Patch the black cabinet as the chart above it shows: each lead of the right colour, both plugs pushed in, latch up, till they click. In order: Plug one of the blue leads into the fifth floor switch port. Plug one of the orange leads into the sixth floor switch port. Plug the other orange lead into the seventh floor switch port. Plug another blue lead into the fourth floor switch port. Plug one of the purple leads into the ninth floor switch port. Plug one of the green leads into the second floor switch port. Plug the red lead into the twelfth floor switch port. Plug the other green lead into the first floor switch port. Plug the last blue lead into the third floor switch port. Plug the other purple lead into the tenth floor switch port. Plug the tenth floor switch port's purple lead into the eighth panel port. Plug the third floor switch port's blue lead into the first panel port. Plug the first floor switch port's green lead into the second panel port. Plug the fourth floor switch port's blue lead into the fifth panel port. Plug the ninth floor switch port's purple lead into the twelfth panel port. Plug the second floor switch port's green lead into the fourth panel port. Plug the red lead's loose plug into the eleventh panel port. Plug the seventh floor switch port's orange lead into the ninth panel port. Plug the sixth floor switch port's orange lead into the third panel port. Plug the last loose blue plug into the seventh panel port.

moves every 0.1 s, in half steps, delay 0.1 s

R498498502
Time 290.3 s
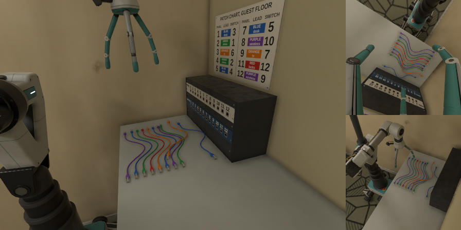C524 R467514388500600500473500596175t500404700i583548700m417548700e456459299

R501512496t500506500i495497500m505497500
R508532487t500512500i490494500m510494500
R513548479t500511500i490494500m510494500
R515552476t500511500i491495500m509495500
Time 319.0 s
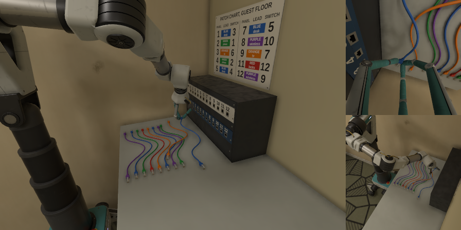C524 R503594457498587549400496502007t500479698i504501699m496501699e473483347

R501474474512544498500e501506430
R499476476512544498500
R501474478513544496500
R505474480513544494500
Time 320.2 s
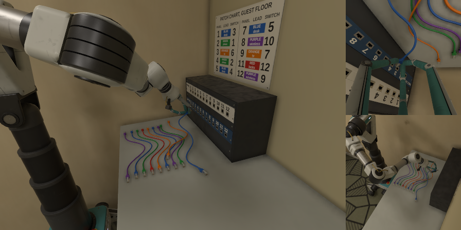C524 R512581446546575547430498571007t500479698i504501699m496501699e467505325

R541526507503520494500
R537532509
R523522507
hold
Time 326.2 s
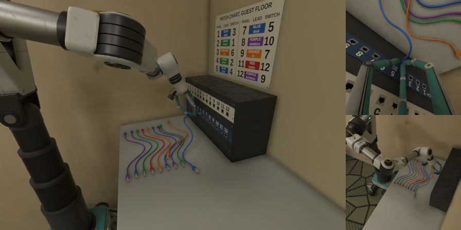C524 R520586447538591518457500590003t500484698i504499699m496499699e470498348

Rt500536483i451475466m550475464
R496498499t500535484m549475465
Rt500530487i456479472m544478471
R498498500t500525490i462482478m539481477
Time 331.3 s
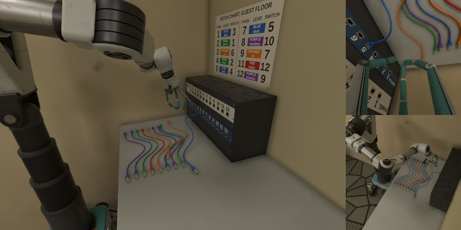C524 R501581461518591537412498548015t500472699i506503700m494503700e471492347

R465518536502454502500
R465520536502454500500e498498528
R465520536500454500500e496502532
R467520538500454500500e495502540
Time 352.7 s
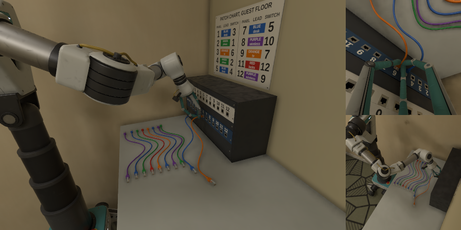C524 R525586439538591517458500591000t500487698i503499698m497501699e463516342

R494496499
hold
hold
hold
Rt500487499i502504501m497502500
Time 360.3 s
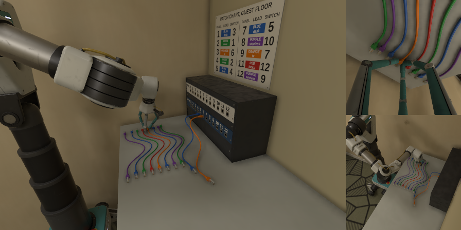C524 R454608455477591533412495452007t500480698i503502699m495501699e462518342

hold
R496494499
R496484501500502502500
R498464502501506504500
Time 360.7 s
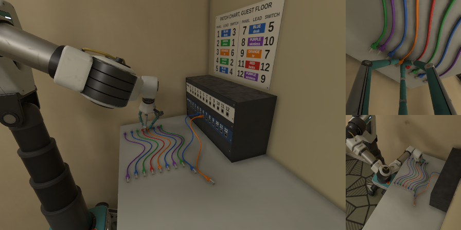C524 R454608454476591533412495452007t500479699i504502700m495501699e462518342

R500444502505510507500
R501420490511512508500
R501402474515510508500
R503388460519510507500
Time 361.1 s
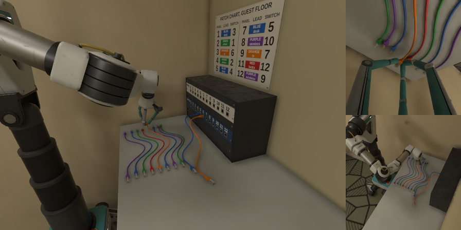C524 R454598454475589538410493457007t500479699i504502700m495501699e463516338

R504382452523508507500
R507380446527508508500t500510497i485492493m515493493e495460384
R512380443529508508500t500511497i483491492m517492492
R514380439531510508500t500512496i481490491m519491491
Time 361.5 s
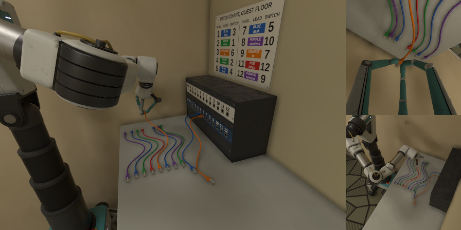C524 R456575445474580553408496462007t500479699i504502700m496501699e464509316

R514380437531510506500t500513496i481489490
R517380436531510506500
R519382434531510506500t500511497i482490492m517492492
R525388431529510506500t500513497i481489491m519491491
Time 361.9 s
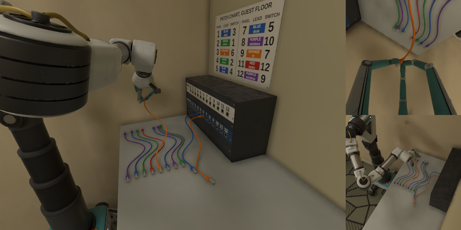C524 R459557437475570567406498467006t500480698i504502699m496501699e460504301

R532394426528510504500t500511497i482490492m517492492
R539400420524510503500t500508498i486492494m514494494
R543404417524510503500e441452410
R545406415522510503500
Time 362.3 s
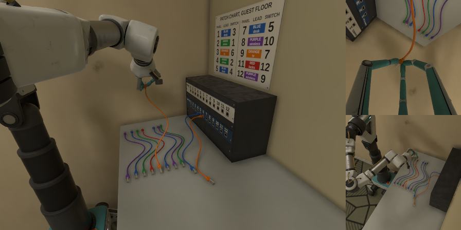C524 R466536422479556580404501473007t500480699i504502700m496501699e449496279

R547408415522510501500
R554416414518510500500
R560426415516510500500
R569442418514508500500
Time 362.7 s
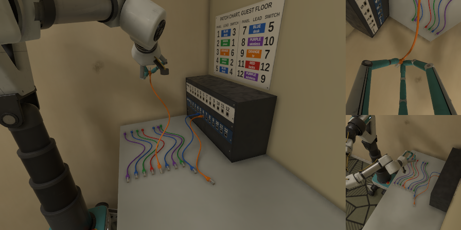C524 R476521408484546587402503480007t500480699i504502700m496501699e439489268

R575458423512506500500
R578472426508506501500e482486484
R582480428506506501500
R580486430504506501500
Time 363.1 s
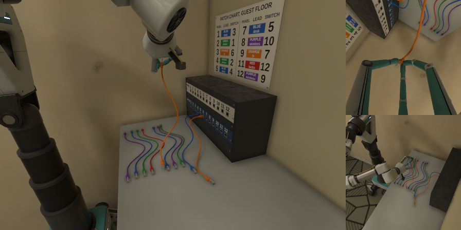C524 R488515396487541590401504484007t500480699i504502700m496501699e436488264

R575490433504504499500
R571496439502504498500
R566500442502504500500
R560504445500504500500
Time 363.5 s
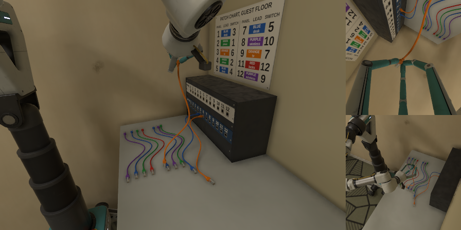C524 R503514384489539592401505487007t500480699i504502700m496501699e436488265

R555506449500504500500
R553506452
R550508454500504500500e518502514
R548508458
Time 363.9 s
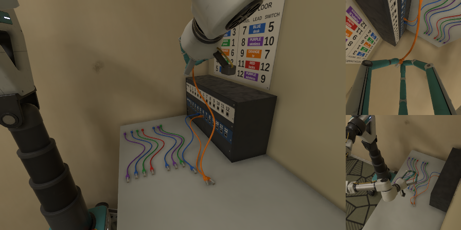C524 R513516375491539592401504488007t500480699i504502700m496501699e438489267

R541506463
R525502475
hold
hold
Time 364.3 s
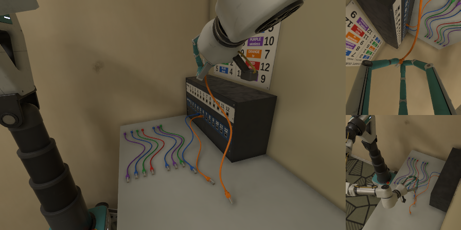C524 R519517370492538592401504489007t500480699i504502700m496501699e440489268

hold
hold
hold
hold
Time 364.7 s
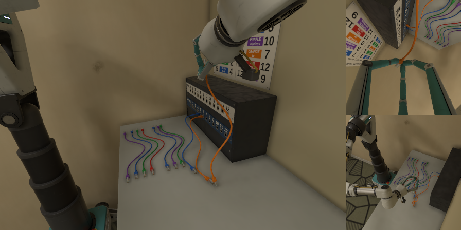C524 R519517370492539592401504489007t500480699i504502700m496501699e440489268

hold
R480490501
R464486501
R452490512496502499500
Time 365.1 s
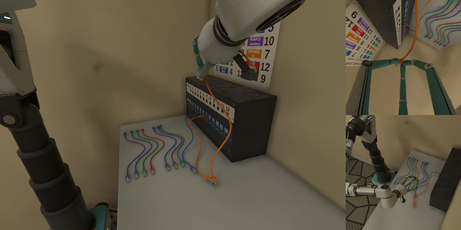C524 R517516370492539592401504489007t500480699i504502700m496501699e438488267

R454504528494504499500
R467524548490504501500
R482538560488504502500
R493546568488506502500
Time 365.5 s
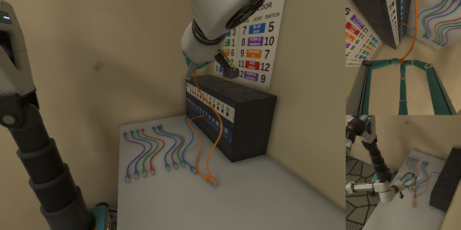C524 R512519375494543590400504491007t500480699i504502700m496501699e436488265

R497550570486508500500e522508519
R499554572486510500500
R503558573484512502500
R508564576479516503500
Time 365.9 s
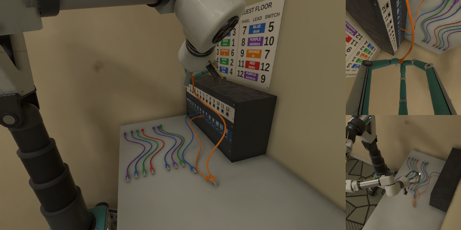C524 R512529387498550586400502496007t500480699i504502700m496501699e441490269

R514568576477518503500
R516570579477522503500
R516570581477526505500
R512574580477532507500t500509498i485492493m515493494
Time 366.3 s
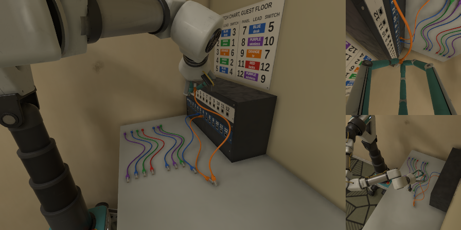C524 R516542399506562579400500508007t500480699i504502700m496501699e447493277

R507574582477536507500
R502572579479540507500m514493494
R498570576483542508500
R497568570485544506500
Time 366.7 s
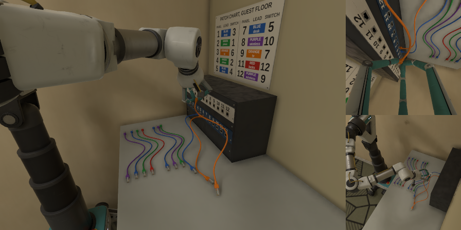C524 R518556412518572567404497529007t500480699i504502700m496501699e454499287

R500568564489544507500
R502566561491546505500
R505566555493548505500e510562566
R505566551496548501500
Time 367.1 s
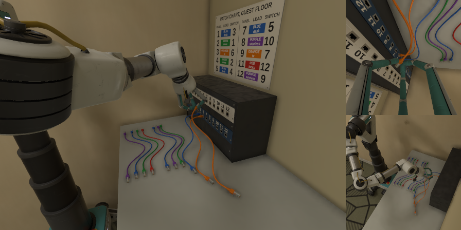C524 R519568422531577556415496553007t500480699i504502700m496501699e457509299

R506568547498546500500
R509568541501542496500
R513566536503536492500
R514558528504528488500
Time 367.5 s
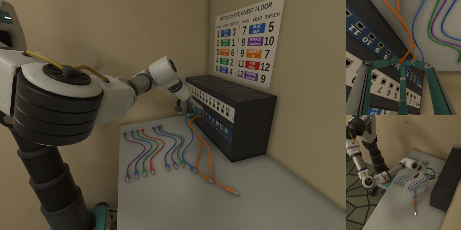C524 R522580428545577546431497572007t500480699i504502700m496501699e456521310

R514548520504520486500
R509530511503512490500
hold
R500502502
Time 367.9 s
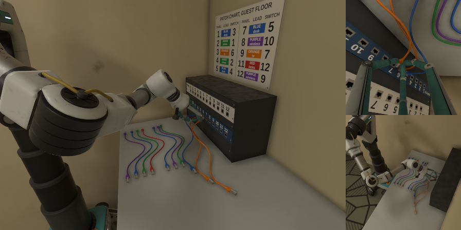C524 R524587431553573543438499578007t500480699i504502700m496501699e452528315

hold
hold
R503496504503506506500
R509494505506510513500
R514494504504510513500
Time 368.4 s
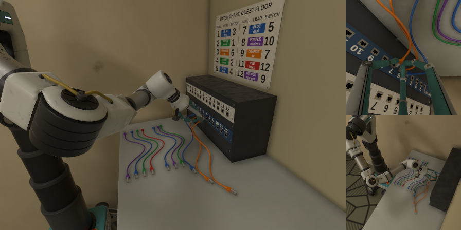C524 R525587431553573543438498579007t500480699i504502700m496501699e452528315

R512498502
R508502497499502504500
R505506495
R503504494
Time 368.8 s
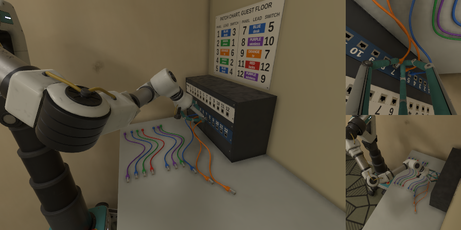C524 R527587431550575542442493581007t500480699i504502700m496501699e454528317

hold
hold
hold
hold
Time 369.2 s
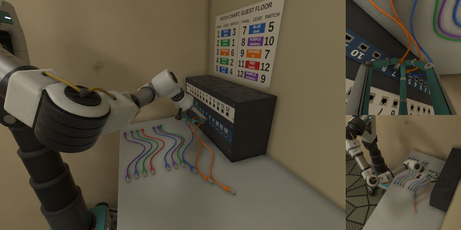C524 R527588430550576543442492581007t500480699i504502700m496501699e453528317

R501496504497504510500
R503492506491510519500
R505488511488514527500
R505486511488516529500m514492494
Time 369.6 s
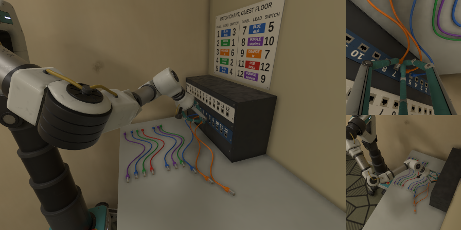C524 R528588430546580539445491583007t500480699i505502700m497502699e456525321

R505486511490518529500t500510497i482491492m516491493
R504486513493520525500t500512497i480490491m517490492
R504486513496524518500t500513496i479489490m518490491
R504486515499524508500
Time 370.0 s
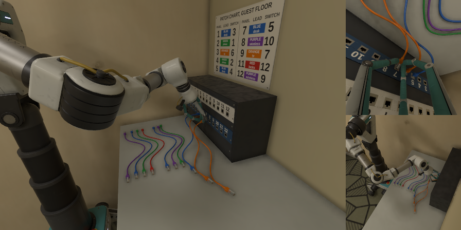C524 R528587431536588530456488589006t500480699i506501700m498501699e460521329

R502488514500520502500
R502490512
R505492511501508496500
R507492509501506494500
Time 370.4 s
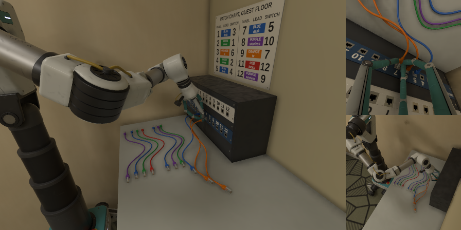C524 R528585432537589525466487593006t500480699i506501700m498501699e460522332

R507494507501506494500
R507494507501506494500
R505494505501504494500
hold
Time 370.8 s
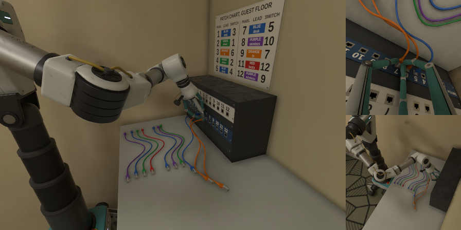C524 R529585433540588524470488595006t500480699i506501700m498501699e460522333

R503494504
hold
hold
Rt500495500i500502500m497503501
hold
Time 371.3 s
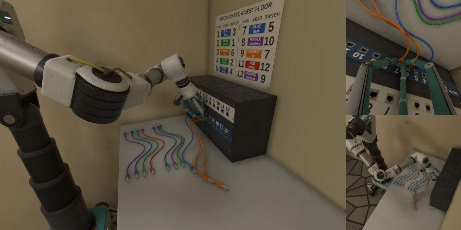C524 R529585433541588524470488595006t500480699i506501700m498501699e460522333

Rt500495499
Rt500495500i499501499m497502500
Rt500498500m495503501
Rm494503501
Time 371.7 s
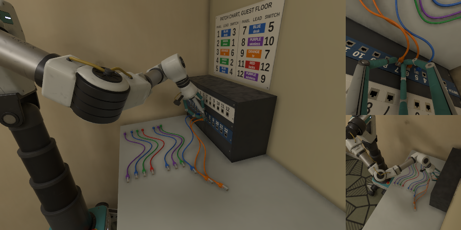C524 R530585433542588524470488595014t500472698i507503700m497502699e460522333

Rm493504501
Rm493503502
Rm492503503
hold
Rm492502503
Rm492501502
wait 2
R492500501492494501500t500502501i495498500m503498499
R484504498486486502500
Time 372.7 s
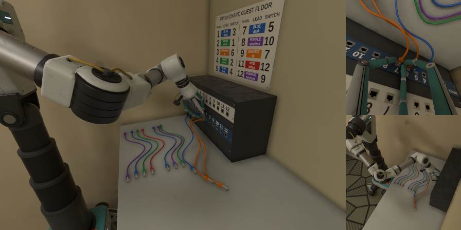C524 R529585433542587524470488595015t500473698i506503700m494503700e460522333

R474508495480480501500t500503501
R471508492478478501500t500504500
R477504493t500505500
R486500496492492501500t500505500
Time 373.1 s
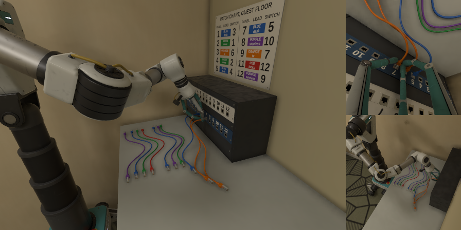C524 R526586432539590519460498592010t500477699i505502700m494502700e461520334

R494498499t500505500
Rt500505500
Rt500505500
Rt500505500m502500499
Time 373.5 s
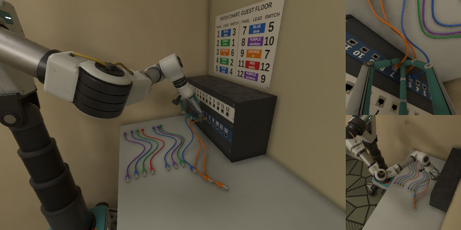C524 R525587431538591518458500591006t500484700i504502700m494502700e461520334

R498498500t500507497i488494495m511495495
Rt500520492i473485486m527485486
R500498500t500523491i469482483m531483484
R500496502t500524490i467482481m533482482
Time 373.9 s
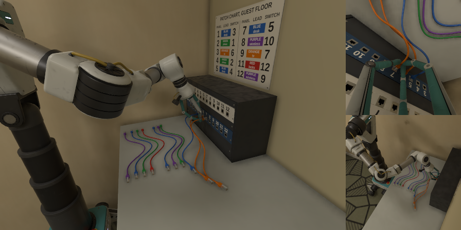C524 R525587431538591518458500591001t500487699i503500700m496502699e461520334

R502494502t500527488i463480478m536480479
R503492504t500528488i463480477m537480478
R507492505t500530487i461479475m539479476
R511492506t500533484i457477471m543476472
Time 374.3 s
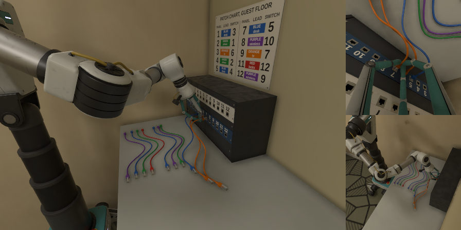C524 R525586431538591518458500591000t500487698i503500699m496501699e461520334

R515492506t500537482i453475467m546474468
R519492507t500538481i451474465m548473466
R521492507
R525492509
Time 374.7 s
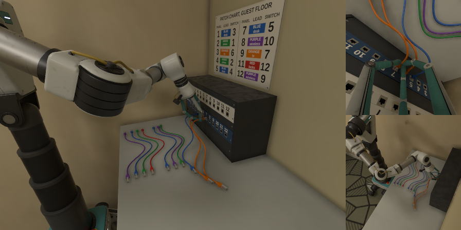C524 R526586431537591517458500591000t500487698i503500699m497502699e462520335

R527490510m547473466
R525490509
R521488507
R519490507
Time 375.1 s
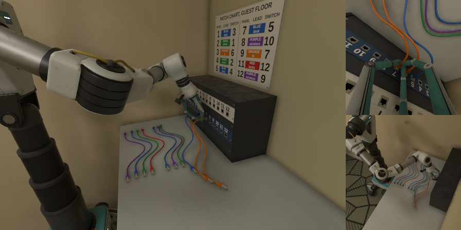C524 R527587431537591517458500591000t500487698i503500699m497502699e462519337

R513490506
R505492505
R502492502
R498492502
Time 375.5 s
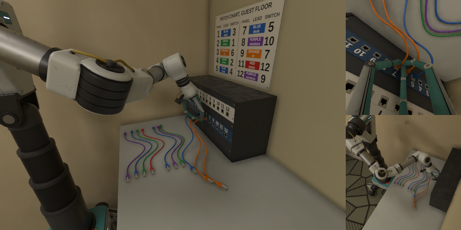C524 R527587431537591517458500591000t500487698i503500699m497502699e462519336

R494494501
R494494501
hold
hold
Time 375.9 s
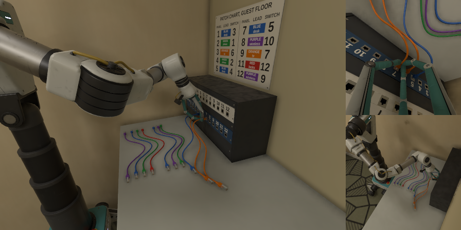C524 R527586431538591518458500591000t500487698i503500699m497501699e462520335

hold
Rt500487500i503504501m498502501
Rt500489499
R496494501t500490498
Rt500488501
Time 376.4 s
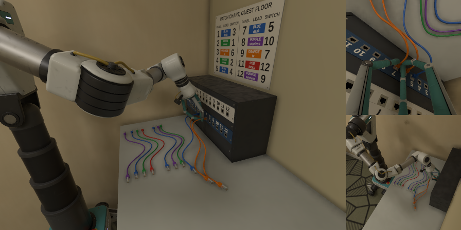C524 R527586432538591518458500591011t500478697i506502700m495503700e462520335

Rt500494502
Rt500498502
hold
Rt500501501
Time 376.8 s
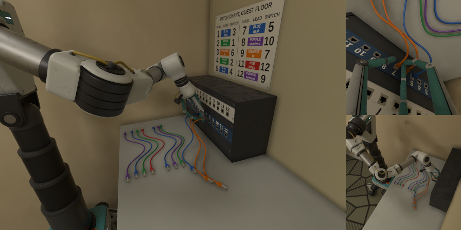C524 R527586431538591518458500591016t500471699i506503700m494503700e462520335

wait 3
R484478498e506488489
R468462498498498500500
R447450501500490500500
R434458510500478500500
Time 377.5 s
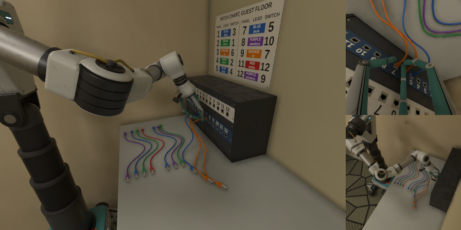C524 R524582431538591518457500590016t500471700i506503700m494503700e462518332

R431474519500466500500
R432490525500458500500
R436504530500454502500
R435510532502452502500
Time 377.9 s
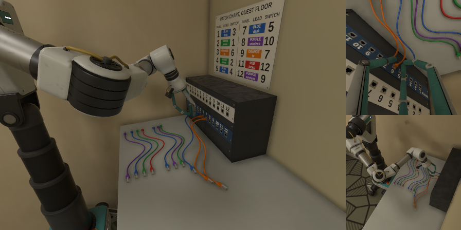C524 R512578434534591525441500580016t500471700i506503700m494503700e462517328

R437512532502450502500
R437514532502450502500
R437514534500450502500
R437516534500452502500
